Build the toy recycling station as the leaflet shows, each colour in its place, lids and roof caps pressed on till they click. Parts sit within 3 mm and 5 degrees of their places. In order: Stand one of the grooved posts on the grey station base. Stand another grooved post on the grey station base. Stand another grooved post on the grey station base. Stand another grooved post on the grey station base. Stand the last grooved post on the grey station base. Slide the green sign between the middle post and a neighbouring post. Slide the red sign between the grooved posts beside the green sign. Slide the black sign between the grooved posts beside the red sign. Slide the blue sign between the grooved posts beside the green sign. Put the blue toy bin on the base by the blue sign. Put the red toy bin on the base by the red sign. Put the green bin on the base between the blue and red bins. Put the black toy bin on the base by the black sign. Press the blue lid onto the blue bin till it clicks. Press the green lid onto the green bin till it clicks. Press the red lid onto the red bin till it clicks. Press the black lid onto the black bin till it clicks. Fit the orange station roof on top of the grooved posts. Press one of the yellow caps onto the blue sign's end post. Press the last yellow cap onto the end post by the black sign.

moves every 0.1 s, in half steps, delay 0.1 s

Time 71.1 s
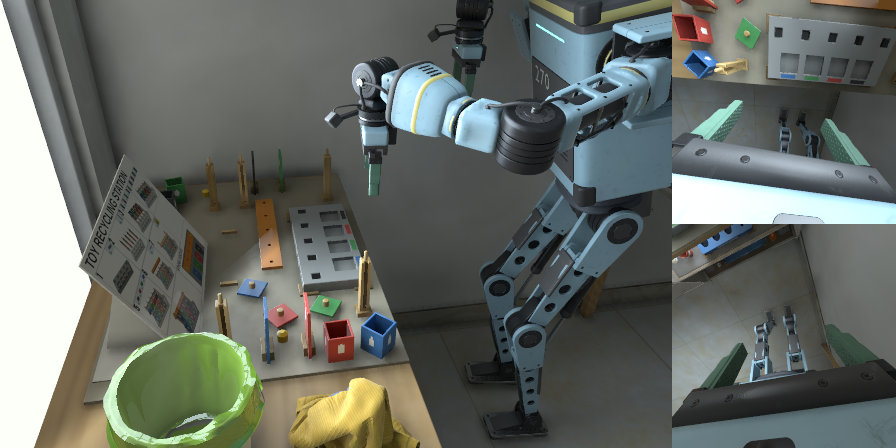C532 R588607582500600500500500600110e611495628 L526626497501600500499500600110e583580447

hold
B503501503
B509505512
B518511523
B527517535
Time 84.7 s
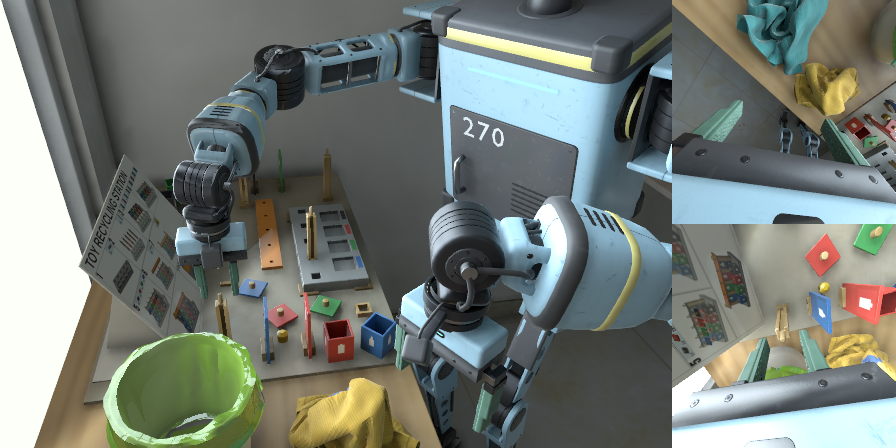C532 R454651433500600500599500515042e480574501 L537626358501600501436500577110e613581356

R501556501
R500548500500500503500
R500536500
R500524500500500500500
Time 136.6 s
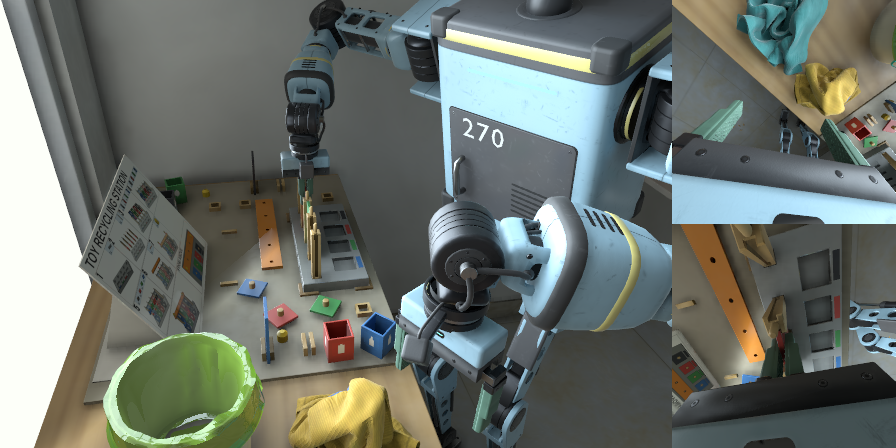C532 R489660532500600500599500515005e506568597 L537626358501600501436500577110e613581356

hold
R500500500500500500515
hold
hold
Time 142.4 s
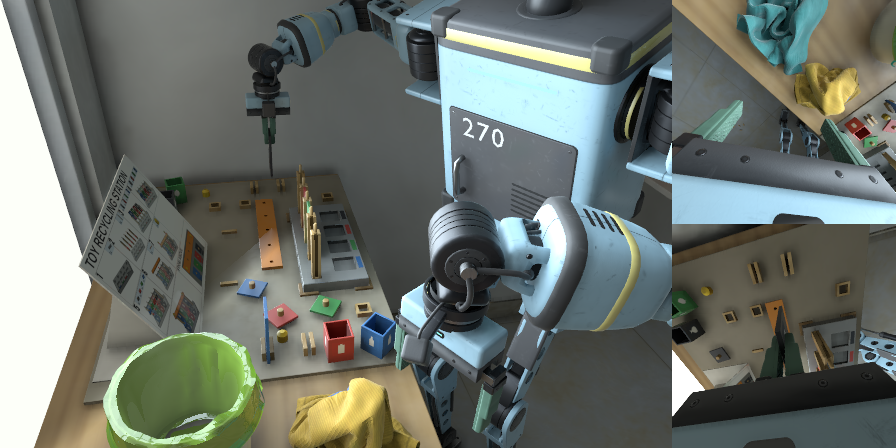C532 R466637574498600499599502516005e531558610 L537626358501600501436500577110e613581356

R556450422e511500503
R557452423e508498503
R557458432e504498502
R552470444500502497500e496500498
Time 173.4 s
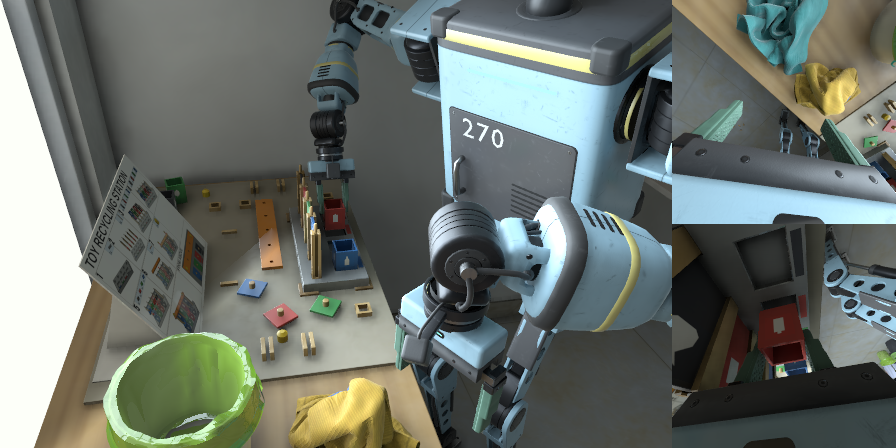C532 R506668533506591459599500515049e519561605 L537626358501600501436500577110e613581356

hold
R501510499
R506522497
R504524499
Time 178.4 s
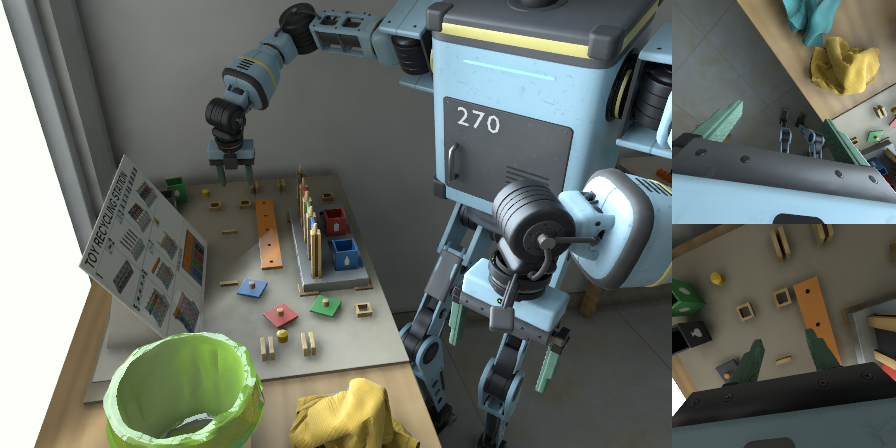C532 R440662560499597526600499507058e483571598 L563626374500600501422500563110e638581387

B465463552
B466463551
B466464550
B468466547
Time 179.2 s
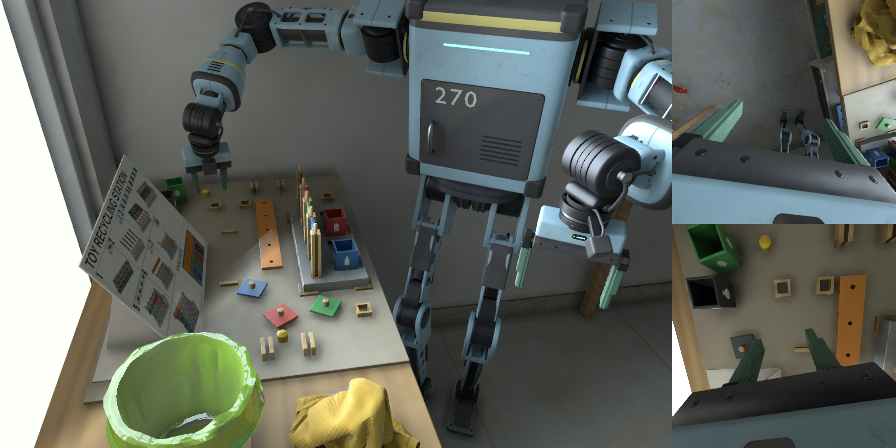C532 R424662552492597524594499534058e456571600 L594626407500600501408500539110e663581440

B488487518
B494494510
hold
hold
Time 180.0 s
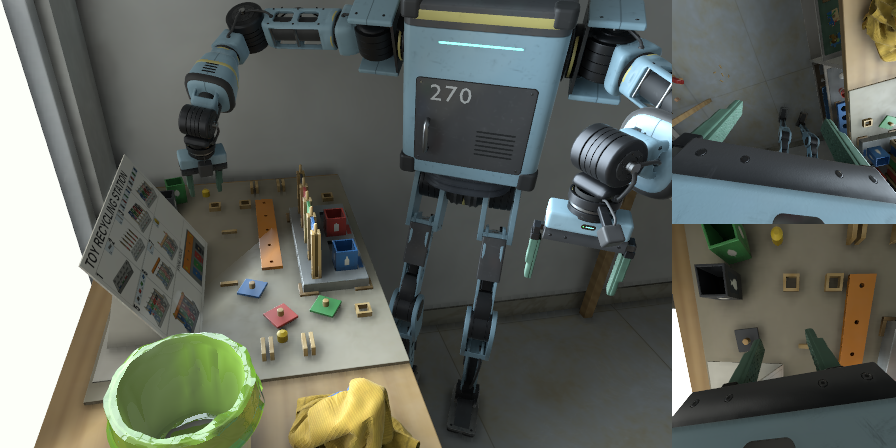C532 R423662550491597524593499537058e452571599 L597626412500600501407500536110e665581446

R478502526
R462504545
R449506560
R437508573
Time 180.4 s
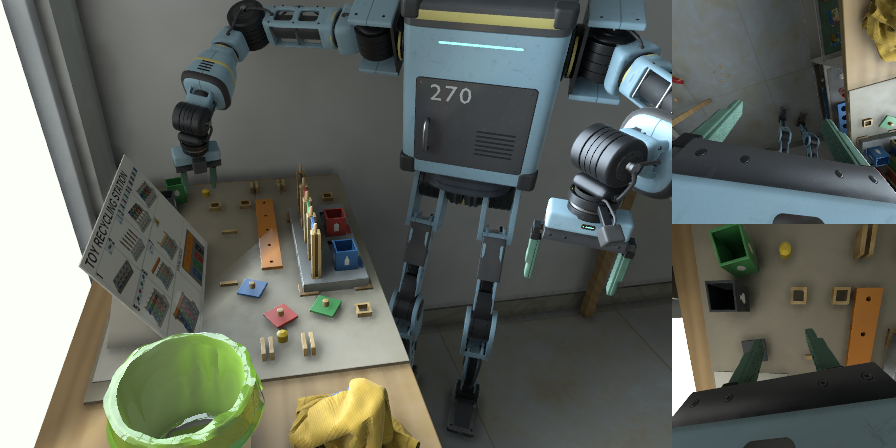C532 R415663559491597524593499537058e453569602 L598626412500600501407500536110e665581447

R432508580
R429510583
R431512579500500503500
R439514569
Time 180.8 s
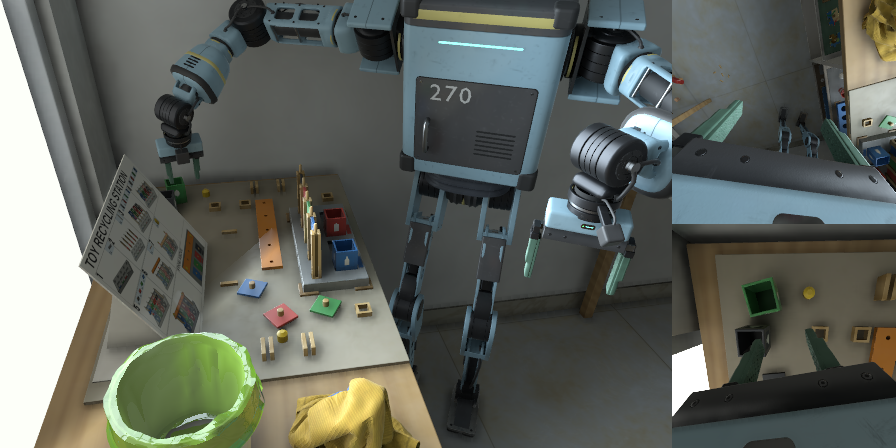C532 R400665577491597524593500537058e454568604 L598626412500600501407500536110e665581447

R449516560501498501514
R467518538
R482518522
R491512508
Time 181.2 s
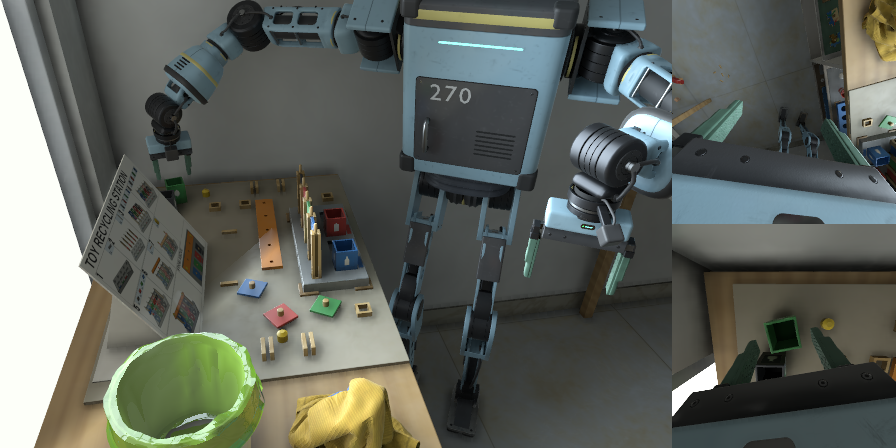C532 R392668586490597524592500538072e453570602 L597626412500600501407500536110e665581447

R497504503
hold
hold
hold
R501512501
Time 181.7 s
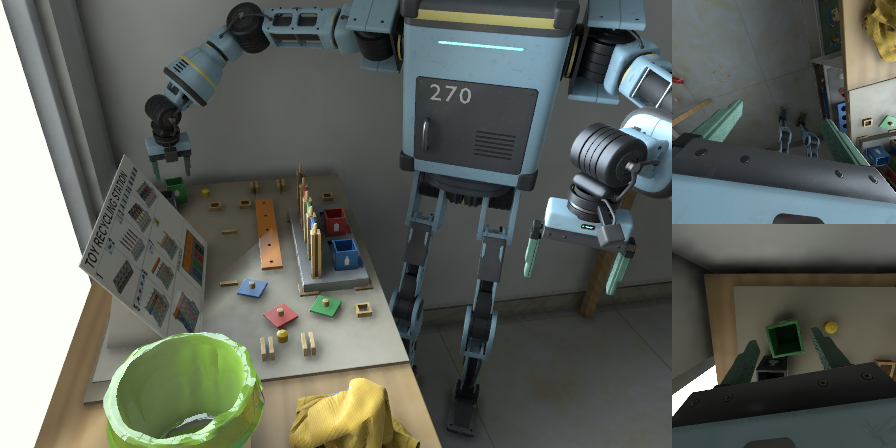C532 R391669587490597524592500538072e453571601 L598626412500600501407500536110e665581447

R500524503500502500500
R500536503
R501540501
R500532500
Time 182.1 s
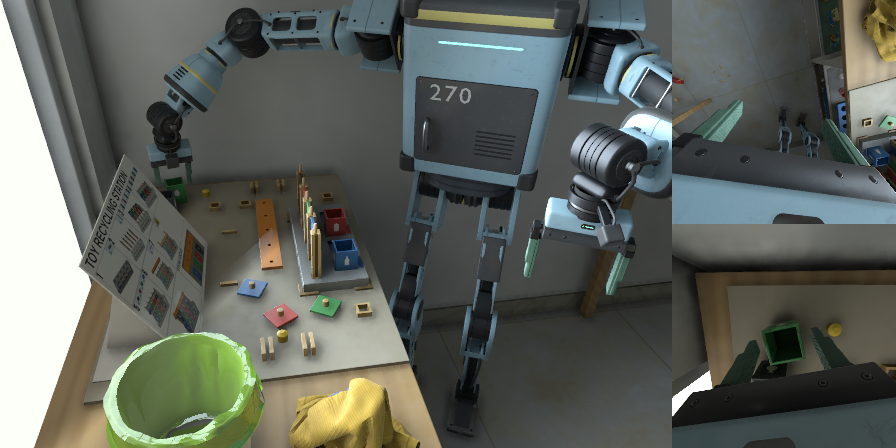C532 R392677587490597524593500537072e452575598 L597626412500600501407500536110e665581447

R500522500
R500512500
hold
hold
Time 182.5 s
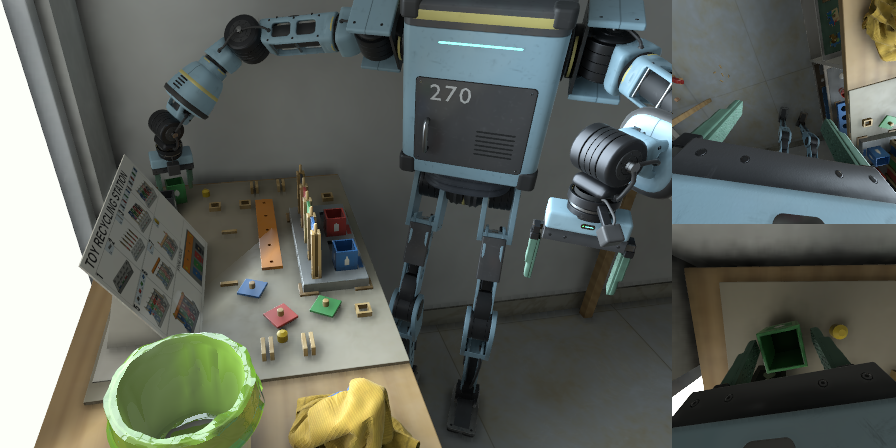C532 R392680587490597524593500537072e452577596 L597626412500600501407500536110e665581447

R500500500499500499460
R500500500499500499460
R500500500500500500460
R500500500500500500460
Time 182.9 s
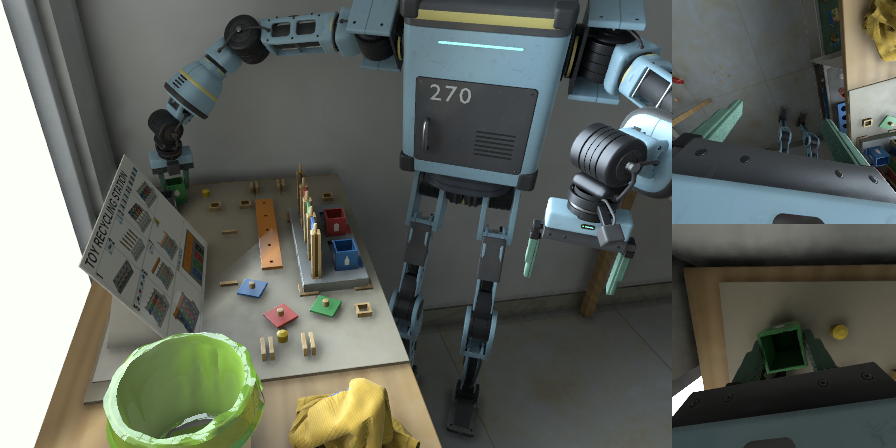C532 R392680587491597524593500537049e452577596 L598626412500600501407500536110e665581447

R500500500500500500490
R500500500500500500490
R500500500500500500490
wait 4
R501484499
R506466500503498500500
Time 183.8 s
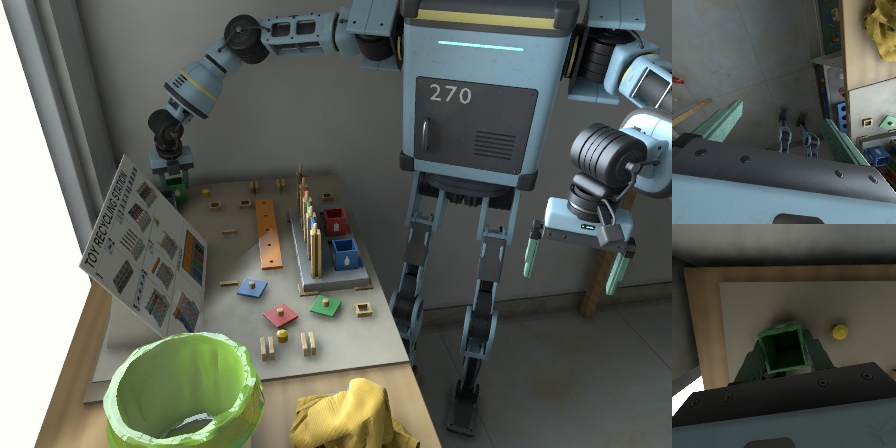C532 R392679587491597524593500538049e452577596 L597626412500600501407500536110e665581447

R523448498510494496500
R544438489517488490500
R565442476523480484500
R578450464525476483500
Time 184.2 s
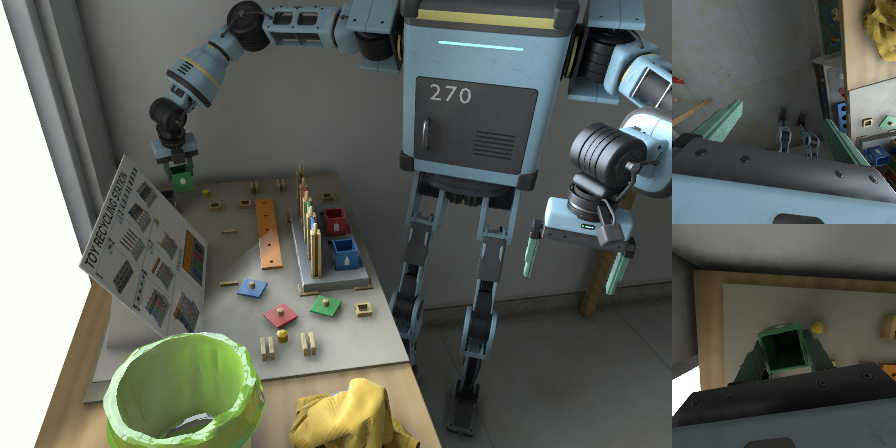C532 R401666585494594534588489545049e453569603 L598626412500600501407500536110e665581447

R583458449521476484500
R582464439512476486500
R578468432503478489500
R576470429499480490500
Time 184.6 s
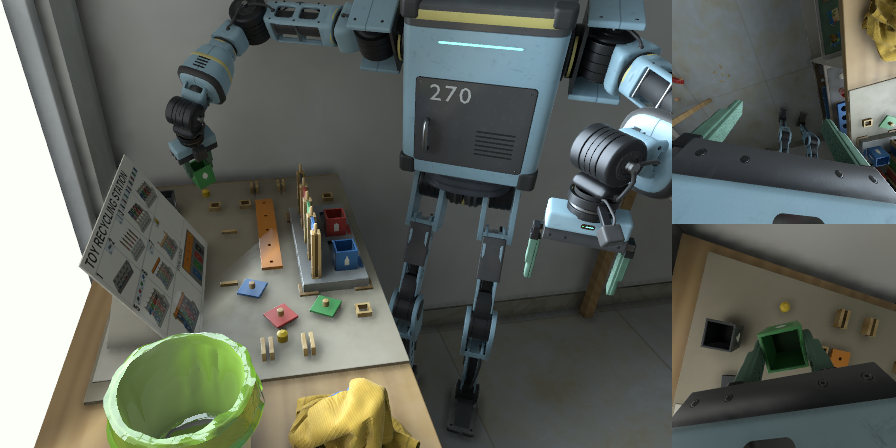C532 R418658572495590542577477559049e454566605 L598626412500600501407500536110e665581447

R578470429498478491500e499506499
R580470433496478493500e497510500
R582468439496478493500
R586464443496478493500
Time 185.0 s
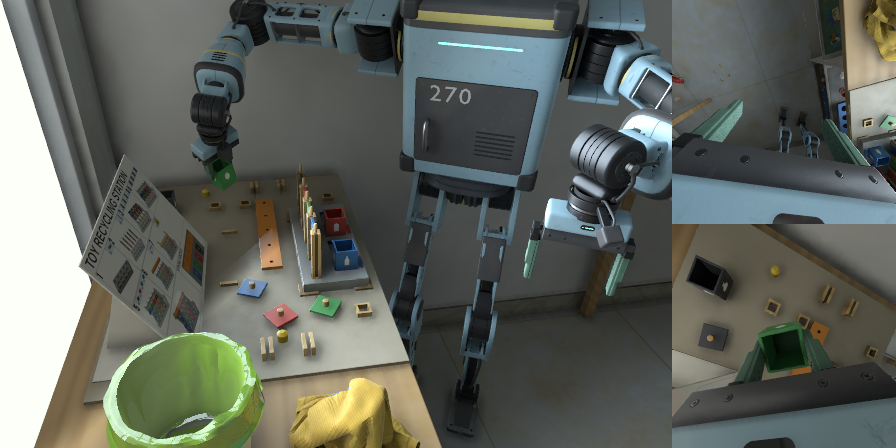C532 R436650557493592539565475572049e454567604 L597626411500600500407500536110e665581447

R589468449497478494500
R587464448496478496500
R587462448494476497500
R587462448493476495500
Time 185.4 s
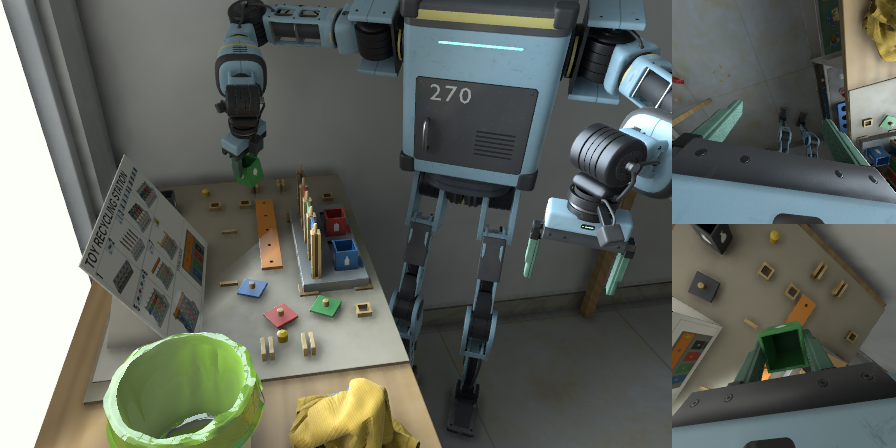C532 R455642546489593534550476583049e452569600 L597626412500600501407500536110e665581447

R585464447493476495500
R585466445494476497500
R586470443497478497500
R585474442497478497500
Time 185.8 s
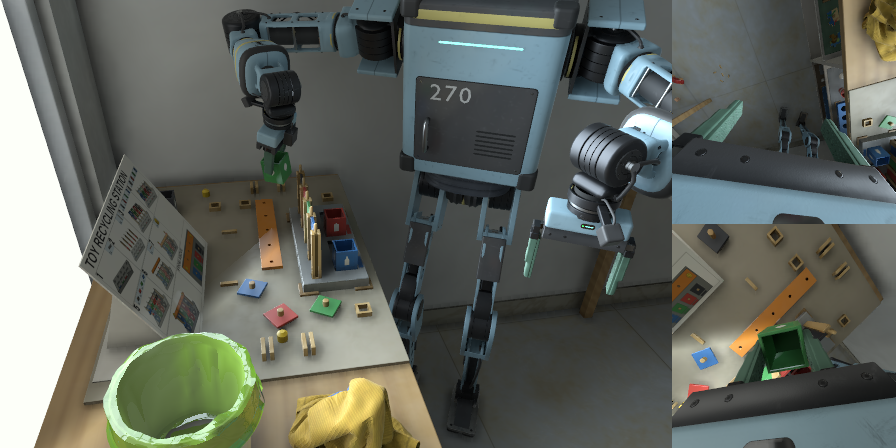C532 R472636535485595528535478591049e450573592 L597626412500600501407500536110e665581447

R586480440500476497500e494534392
R588488442500476497500
R588506445500476497500e510528386
R583530452497474497500e516514396
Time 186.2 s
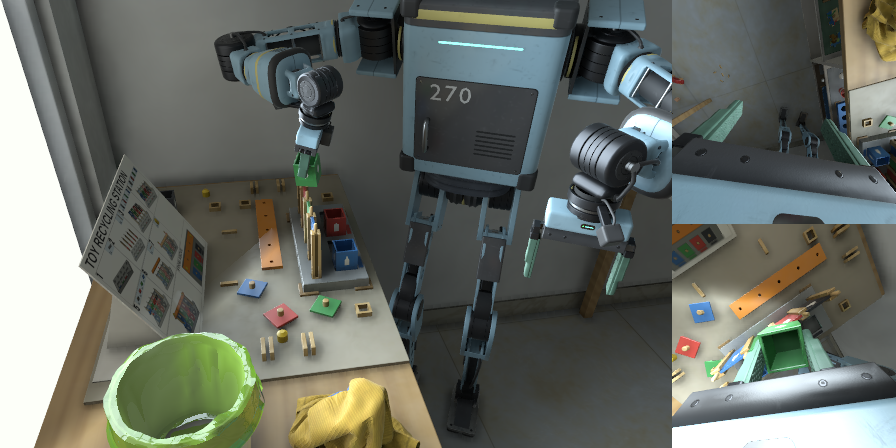C532 R494633521482595525516478596049e450582563 L597626412500600501407500536110e665581447

R570558467489472499500e516514426
R555580483482472501500e515532460
R540594496480474502500
R527598503480478502500
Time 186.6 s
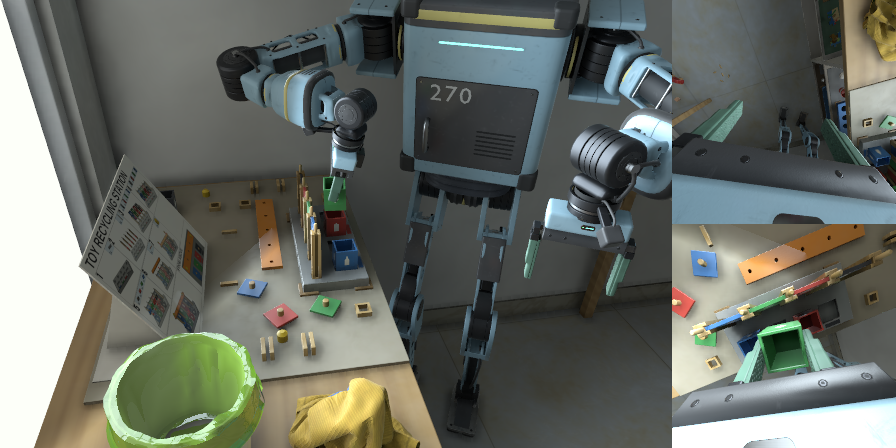C532 R505646516477597512498487599049e453586551 L598627412500600501407500536110e665581447

R517592506480482502500
R510578508483486502500
R505556506490492501500
R501534504496496501500
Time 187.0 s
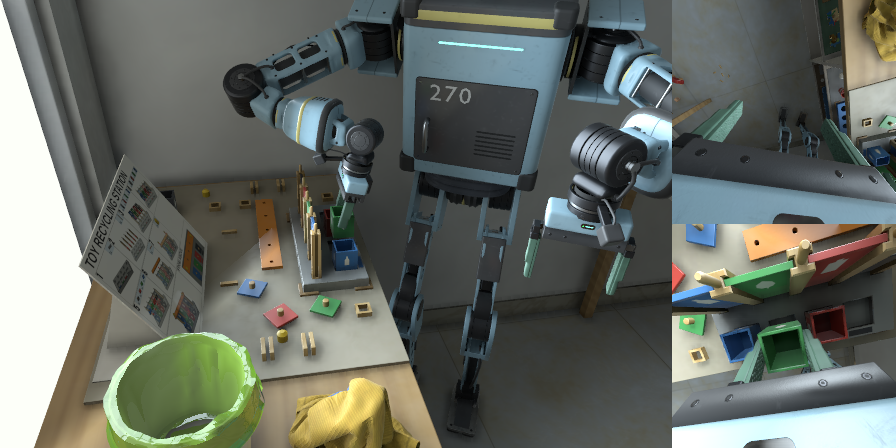C532 R509665517475597497485499599049e455596553 L597626412500600501407500536110e665581446

R500518503
hold
R500502500
hold
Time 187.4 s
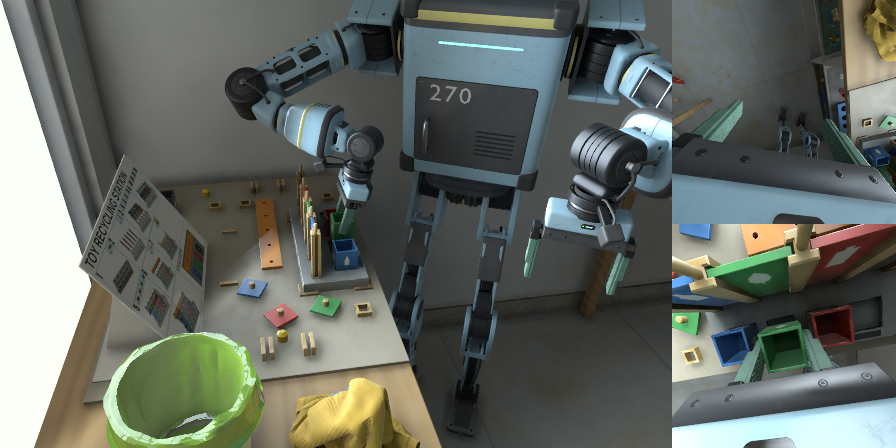C532 R509668517475597496484500599049e456599554 L598626412500600501407500536110e665581446

hold
hold
R494510497500502500500
R489522494
R490524495
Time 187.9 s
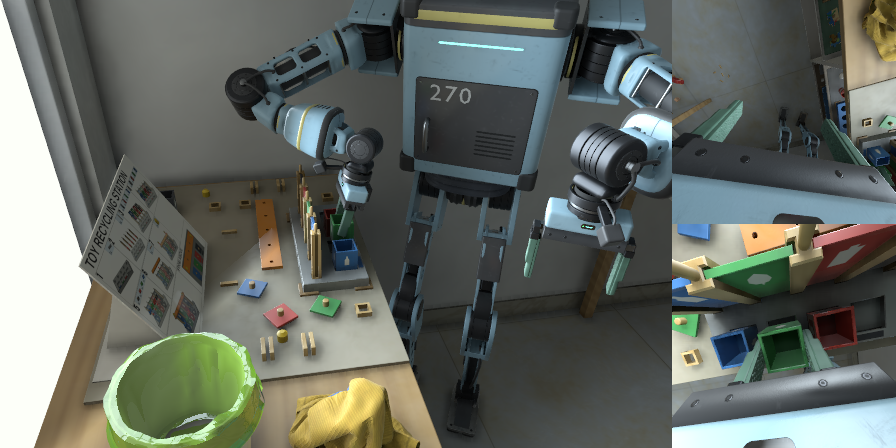C532 R508670517474597496485500599049e456599554 L598626412500600501407500536110e665581447

R496520498
R499518499
R501518499
hold
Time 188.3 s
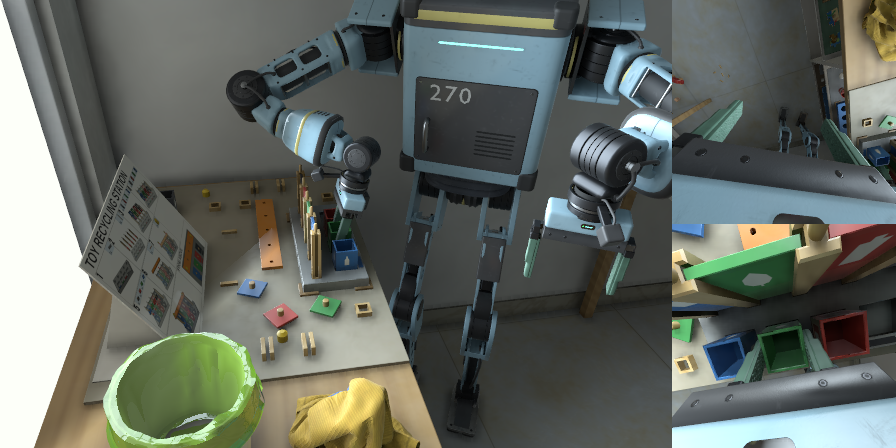C532 R507675516474597496485500599049e457601554 L598626412500600501407500536110e665581446

R500502500
hold
hold
R500502500500502500514
R500502500500502500509
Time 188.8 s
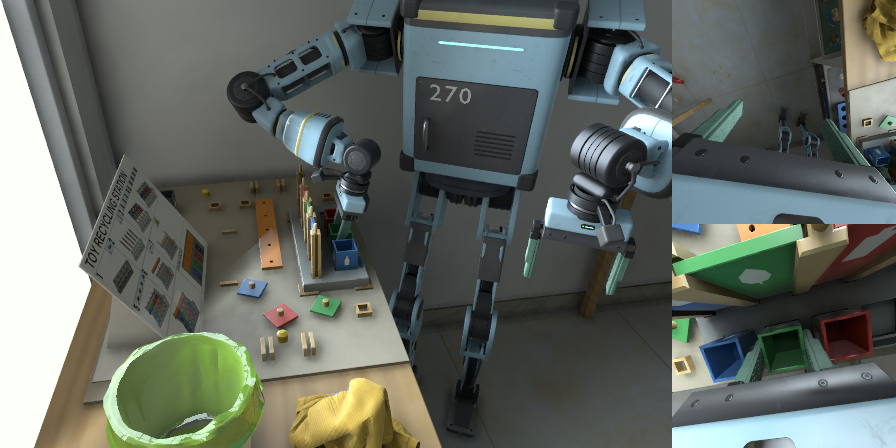C532 R507675516474597496485500599050e457601554 L598626412500600501407500536110e665581447

hold
hold
R500490500
R499476501
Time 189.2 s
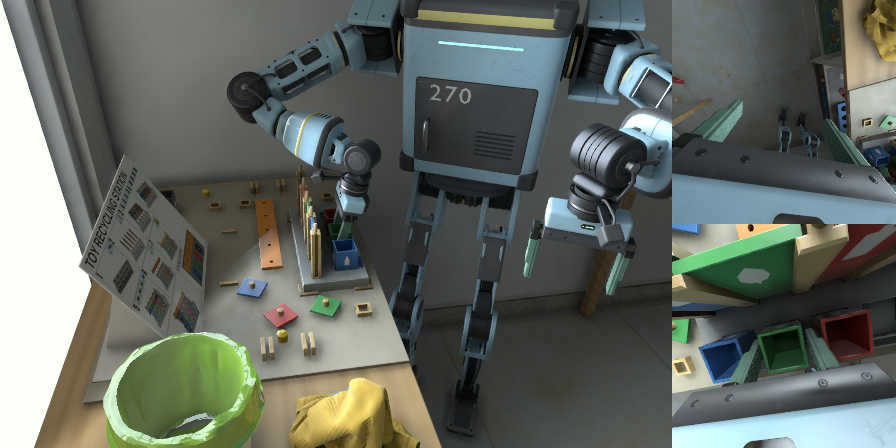C532 R507675516474597496486500599058e457601554 L597626412500600501407500536110e665581446

R497456503501502499500
R496434504506506497500
R484418509510514496514e483452505
R469412520517524495500
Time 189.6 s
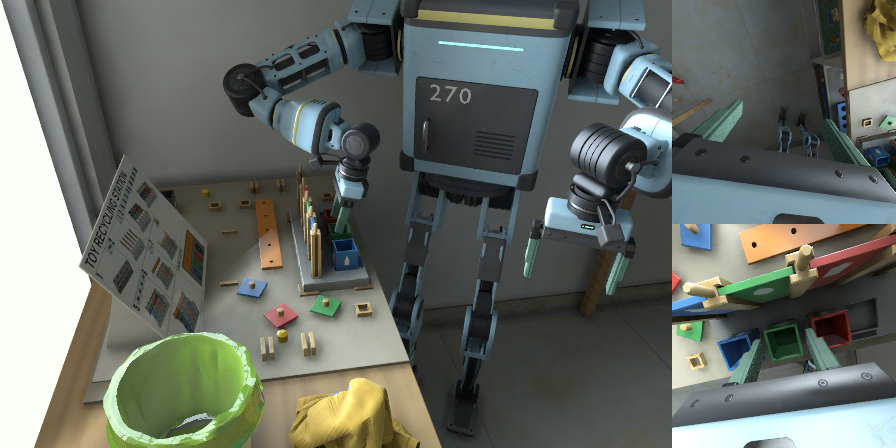C532 R506664517476597500489497599058e455597555 L597626412500600501407500536110e665581446

R449416524520534495500
R428432528516538497500
R411454530508536500500
R404476531503534503500
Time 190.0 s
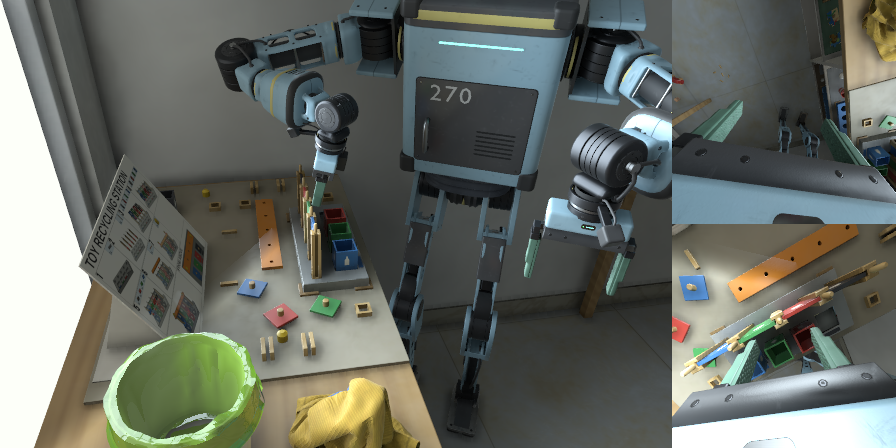C532 R491646523481597517517486598072e449582569 L598626412500600501407500536110e665581446

R401492533498532504500
R400504539498532504500
R402512543500532506500
R406518548503530506500
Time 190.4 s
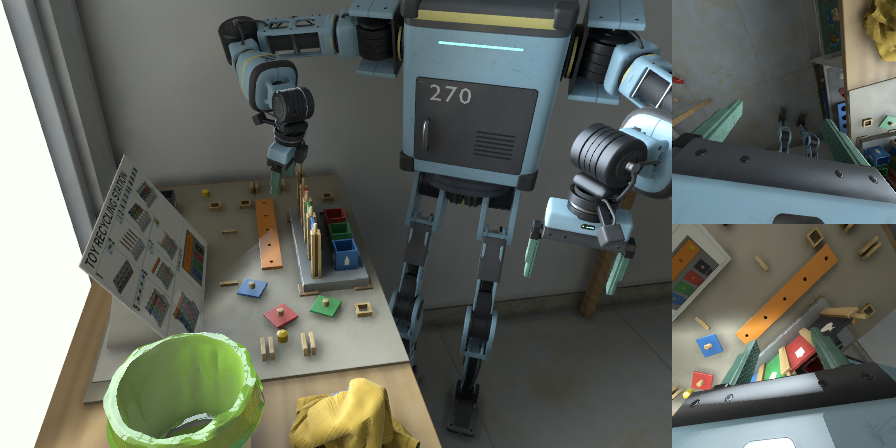C532 R472646531483596521538487591072e449576585 L598626412500600501407500536110e665581446

R408524551504530504500
R410524552504532504500
R408524551504532507500
R407524549504532507500
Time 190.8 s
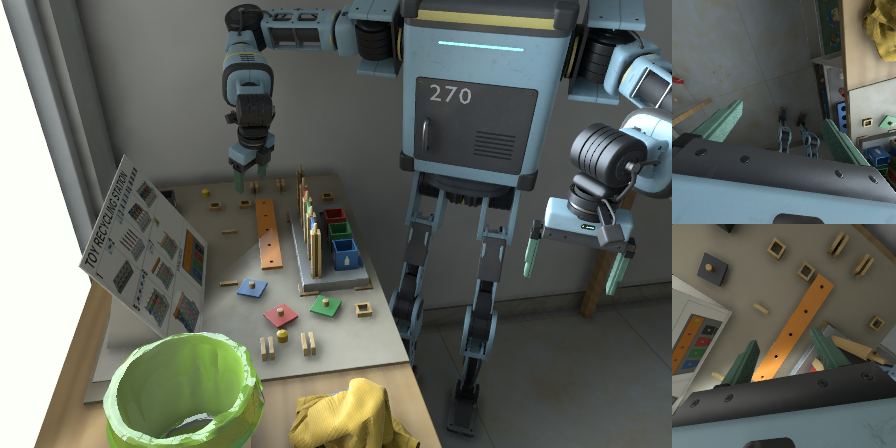C532 R451651542486595527560486579072e452571598 L598626412500600501407500536110e665581446

R409522548504530507500
R409522548502530509500
R408522551502530509500
R411522557502530509500
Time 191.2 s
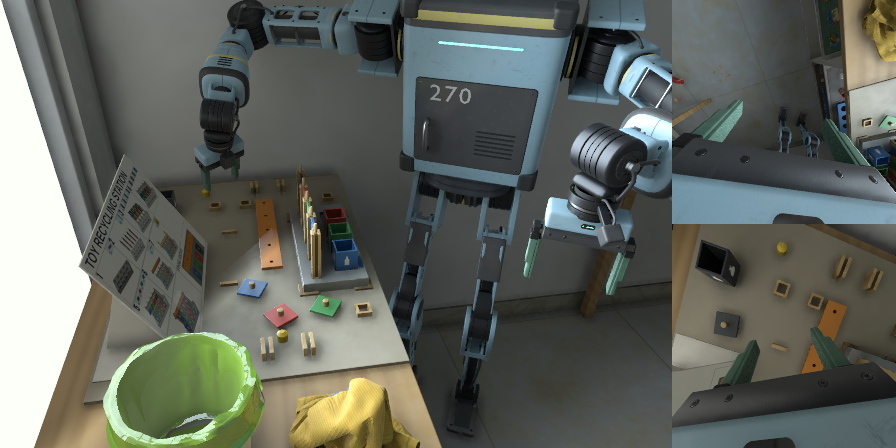C532 R428657555488593533579489560072e453569602 L598626412500600501407500536110e665581446

R414522557502528509500
R413522552502528509500
R410524544504530510500
R404524534509530513500
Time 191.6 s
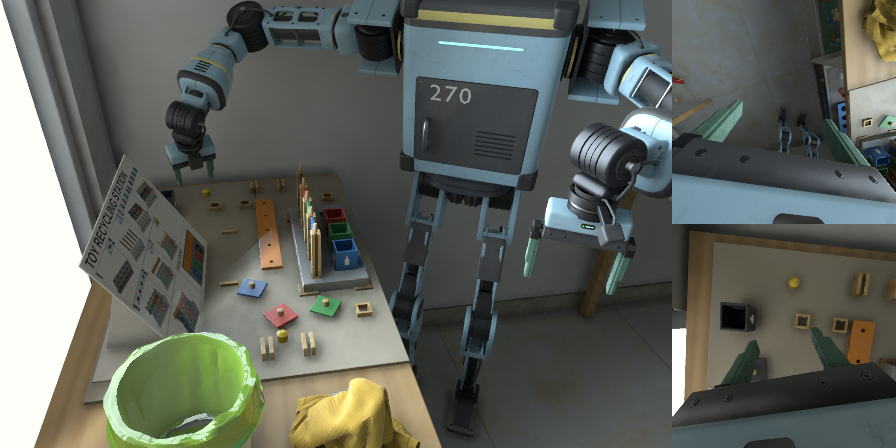C532 R408662566490592538592493540072e452571599 L598626412500600501407500536110e665581446

R406524518512530513500e485540430
R418524502512526513500
R438520491508518512500
R466522493507512507500
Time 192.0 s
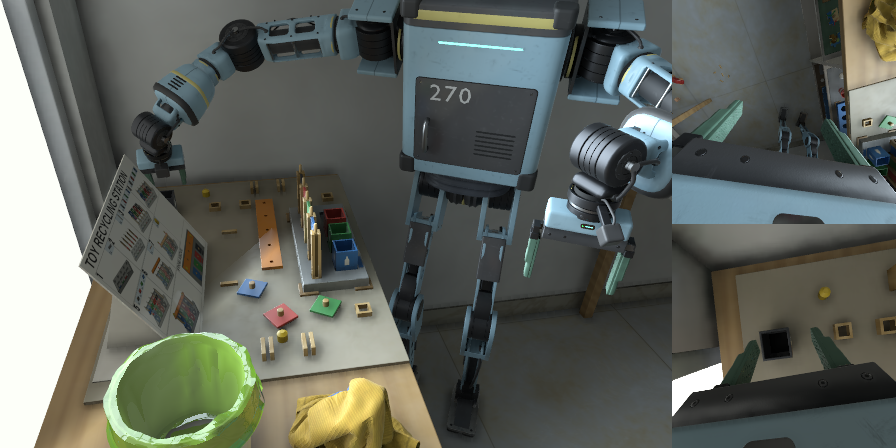C532 R391667569491588547598499521072e449581583 L597626411500600501407500536110e665581447

R483516494504506504500
hold
R499504499
hold
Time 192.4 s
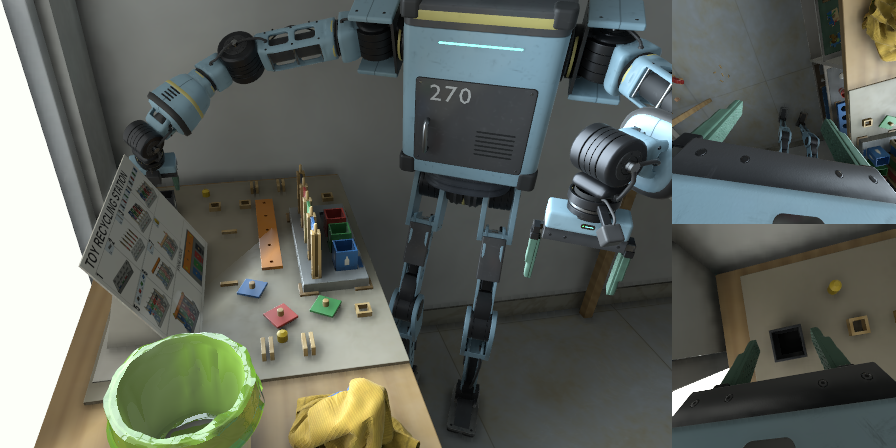C532 R388669568491587549598500518072e449584578 L597626412500600501407500536110e665581446

hold
hold
hold
R501510501
R504522504
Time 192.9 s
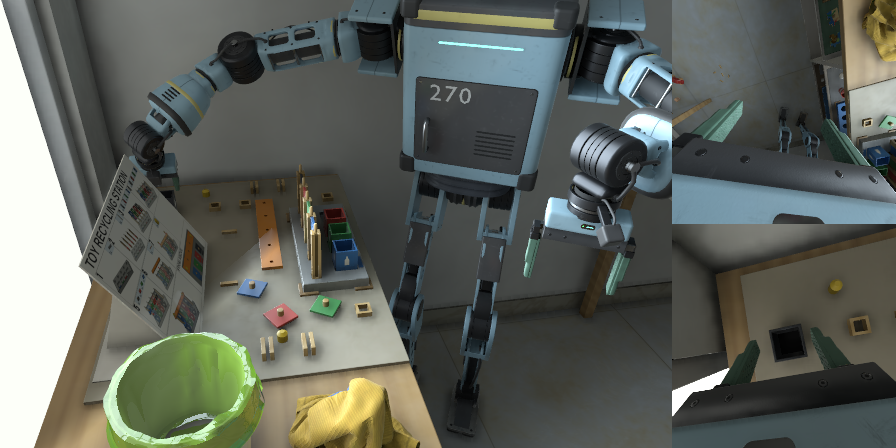C532 R388669568491587549598500518072e450584578 L597626412500600501407500536110e665581446

R504534504
R503538503
R501532501
R501522499
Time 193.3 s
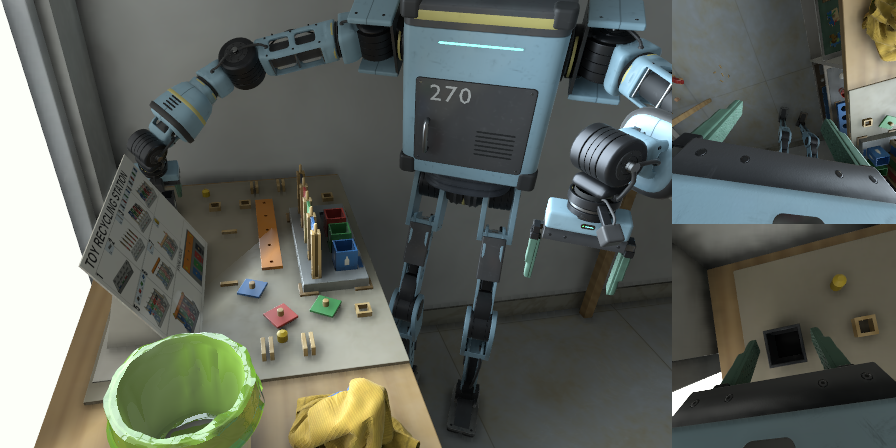C532 R389677569491587549598500518072e450589575 L597626412500600501407500536110e665581446

R500510500
hold
R500500500
R500500500500498500460
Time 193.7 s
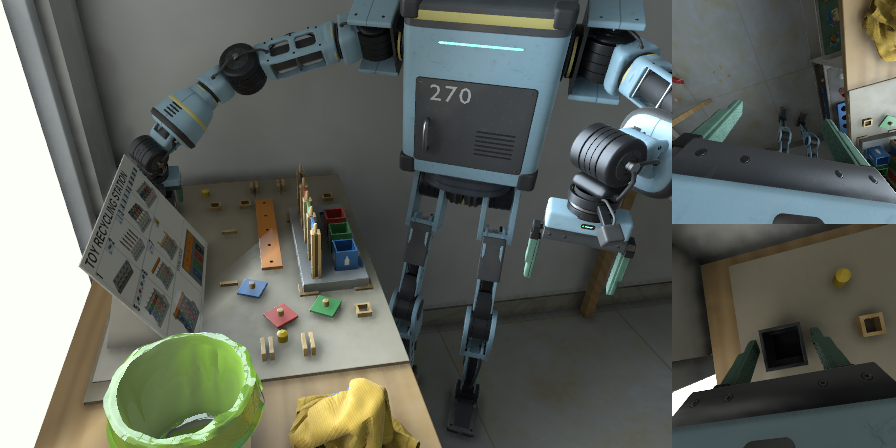C532 R389679569491587549598500518072e451590574 L597626412500600501407500536110e665581447

R500500500500498500460
R500500500500500500460
R500500500500500500460
R500500500500500500490
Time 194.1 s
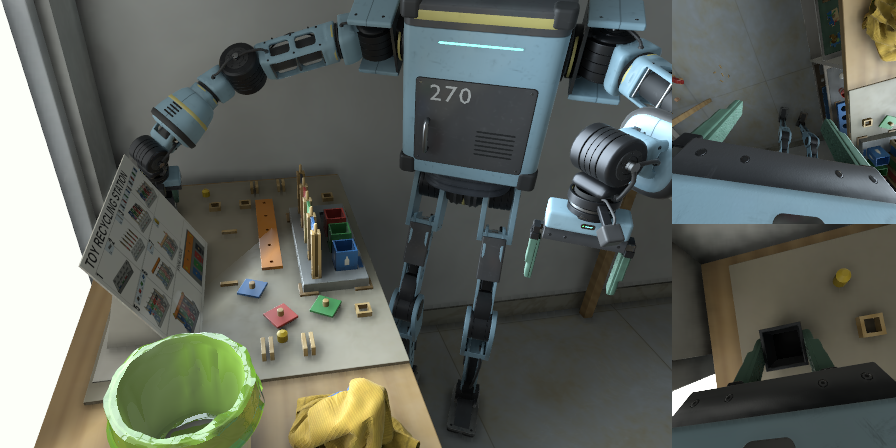C532 R389679569491587549598500519049e451590574 L598626412500600501407500536110e665581447

R500500500500500500490
R500500500500500500490
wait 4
R503486500
R511470501500502500500
R532456503499502499500
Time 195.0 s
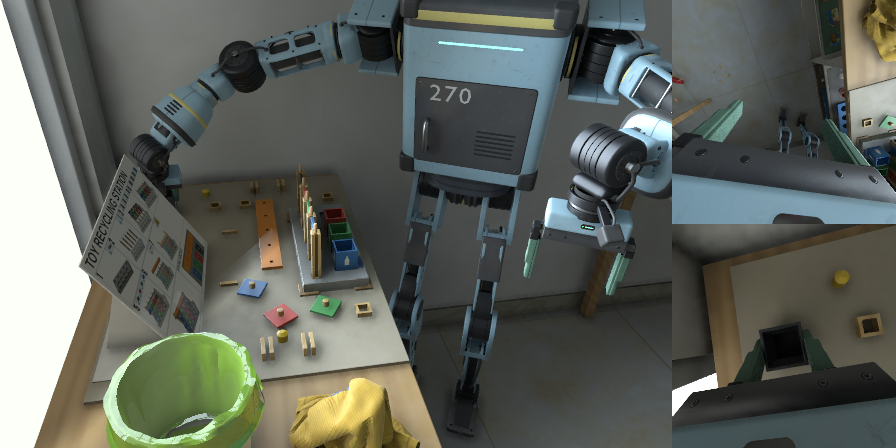C532 R390675569491587549598500518049e450587577 L597626411500600501407500536110e665581446

R558452507499502496500
R577450508499504493500
R592450503499506493500
R598452495500506492500
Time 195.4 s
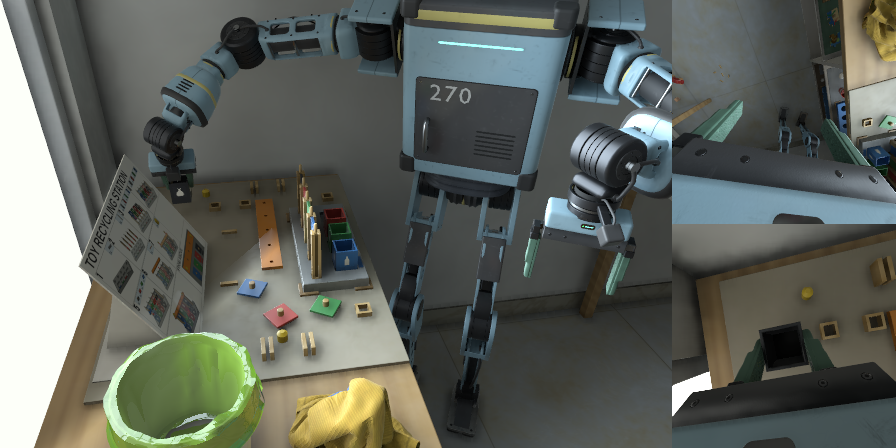C532 R406665570494588548599498516049e451575593 L597626412500600501407500536110e665581447

R598454489502504493500
R598452483505504493500
R597454479506504492500
R596456478506504492500
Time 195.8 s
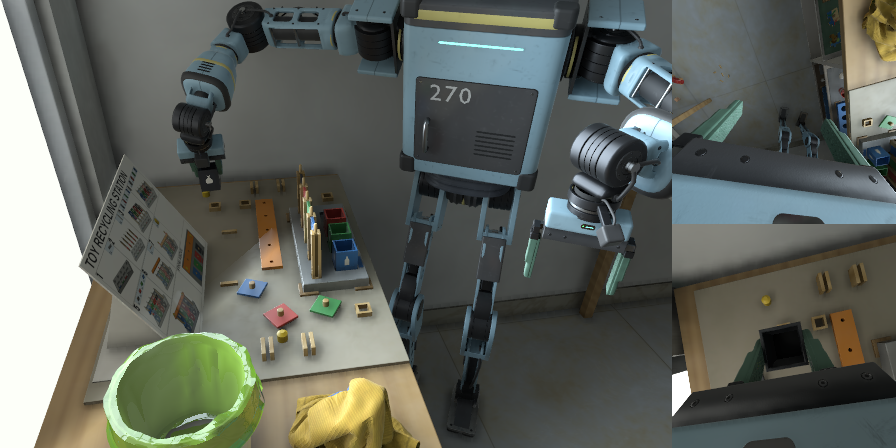C532 R428655566499587550599493514049e453570601 L598626412500600501407500536110e665581447

R597456479506504492500
R600456479505504493500
R600456482505504493500
R600454485503504492500
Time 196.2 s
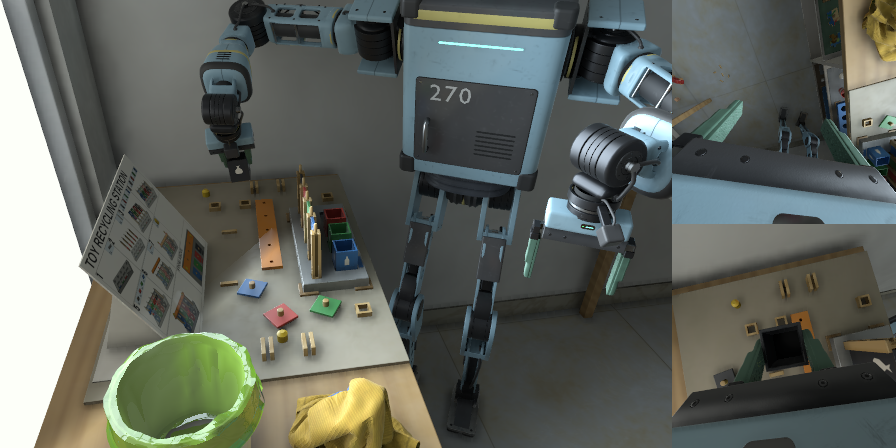C532 R449645562504585553599488511049e454568604 L597626412500600501407500536110e665581446

R597452488500504492500
R598452489499504493500
R600456488500504494500
R600464485502504493500
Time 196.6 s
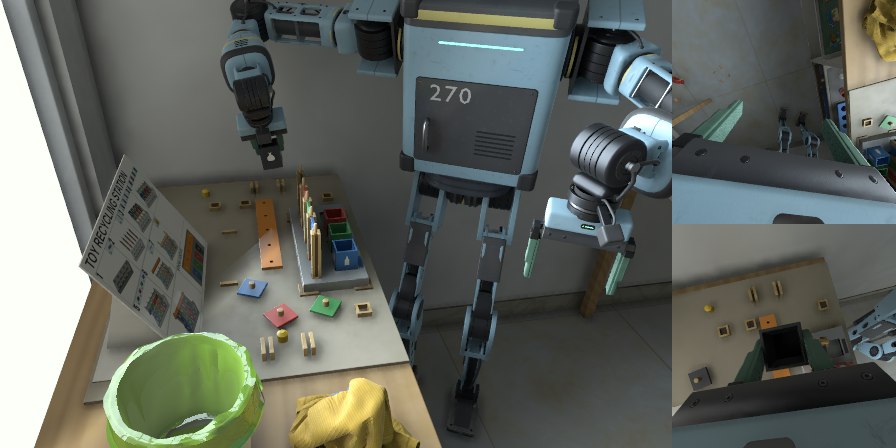C532 R471635560509585552598484509049e454567604 L598626412500600501407500536110e665581447

R601474481506502492500
R597498476510500496500
R590528475511500501500e477542410
R575558478505498506500
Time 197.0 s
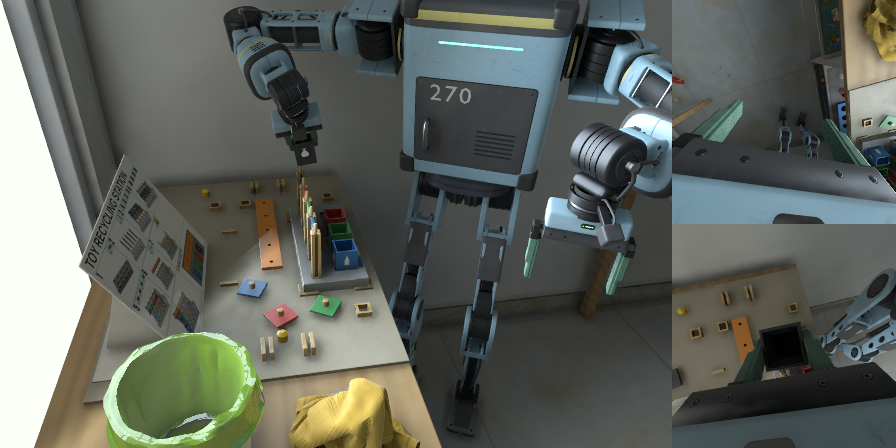C532 R492634555511581557598482507049e450574590 L598626412500600501407500536110e665581447

R556580484497494514500
R540596493491494517500
R527598497488494516500
R518590499488494514500
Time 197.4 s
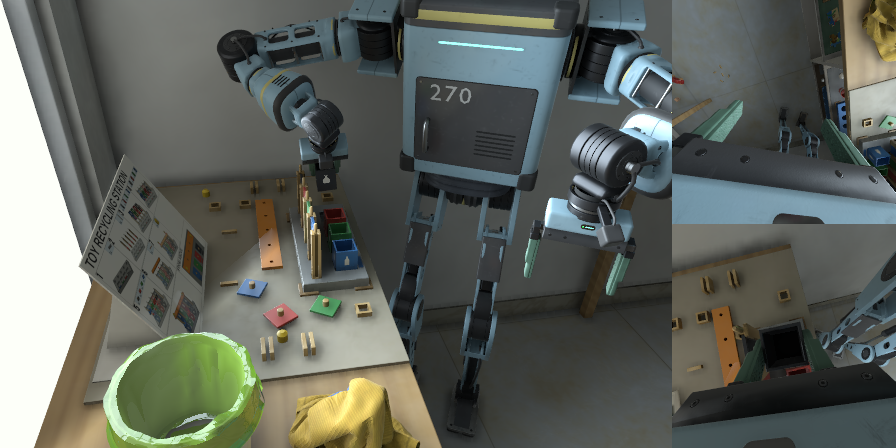C532 R501652553500584555599493512049e449583577 L598626412500600501407500536110e665581447

R511576501490496509500
R506554500494498505500
R500534500e503510489
R500516500
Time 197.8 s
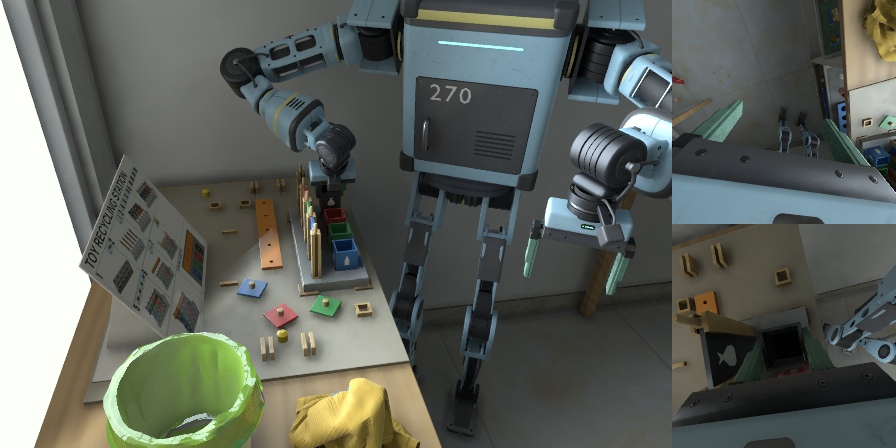C532 R503667553492586550599500515049e451592571 L597626412500600501407500536110e665581447

R500504500
R500500500
R500500500
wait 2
R501512504500498500500
R502524509
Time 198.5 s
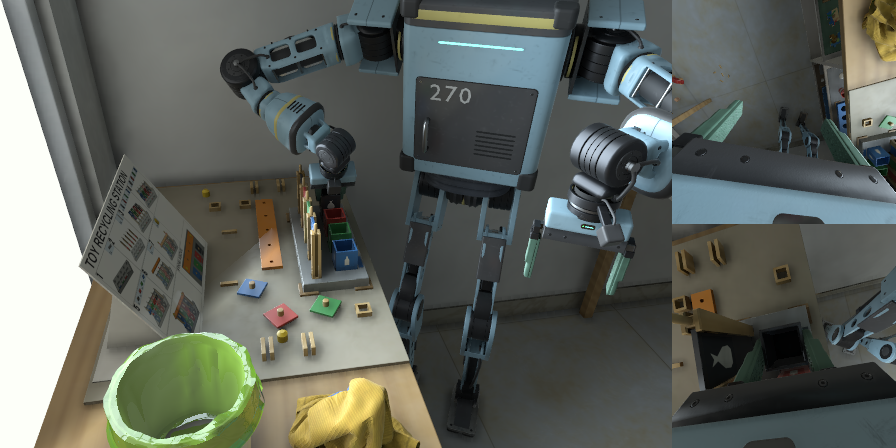C532 R503668553493586550599500515049e452592571 L598626412500600501407500536110e665581447

R501526507500498500500
R500522503
R500518500
R500516503
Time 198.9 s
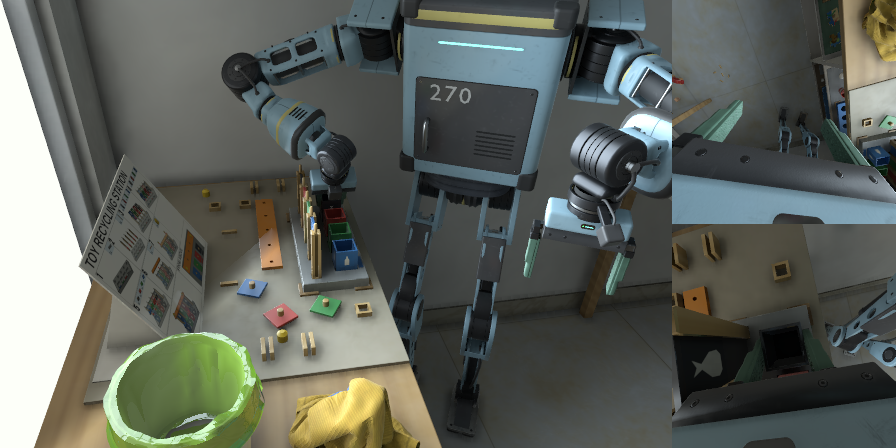C532 R503673554492587549599500516049e452594571 L598626412500600501407500536110e665581447

R500510503
hold
hold
R500500500500500500500
hold
